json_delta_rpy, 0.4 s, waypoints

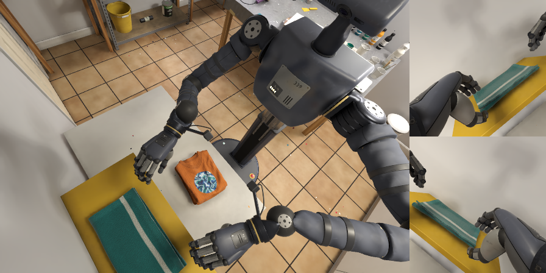R 647 -38 456, 53 27 -81, 79 19 58, 49, tips 15 15 124, 21 79 125, 4 79 125, -12 79 122, -27 81 109. L 642 196 456, 53 -25 -81, -80 18 -58, 49, tips 15 -15 124, 21 -78 125, 4 -78 125, -12 -79 122, -28 -81 109. Base. Camera 679 131 1040, -37 -28 -89, -78 62 13

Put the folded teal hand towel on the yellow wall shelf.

{"right": {"position": {"x": -29.7, "y": -26.8, "z": 31.0}, "rotation": {"roll": -8.5, "pitch": 5.3, "yaw": 1.4}, "thumb": {"thumb_x": -0.6, "thumb_y": 0.2, "thumb_z": 0.0}, "middle": {"middle_x": -0.2, "middle_y": 0.2, "middle_z": 0.1}, "little": {"little_x": 0.1, "little_y": 0.1, "little_z": 0.0}}, "left": {"position": {"x": -28.0, "y": 25.0, "z": 30.9}, "rotation": {"roll": 7.9, "pitch": 5.4, "yaw": -1.7}, "thumb": {"thumb_x": 0.2, "thumb_y": -0.3, "thumb_z": 0.0}, "index": {"index_x": -0.3, "index_y": -0.8, "index_z": -0.4}, "middle": {"middle_x": 0.3, "middle_y": -0.6, "middle_z": -0.2}, "ring": {"ring_x": -0.7, "ring_y": 0.5, "ring_z": -0.5}, "little": {"little_x": 0.2, "little_y": -0.3, "little_z": 0.2}}, "base": {"forward": -0.1, "left": 0.0, "turn_left": 0.0}}
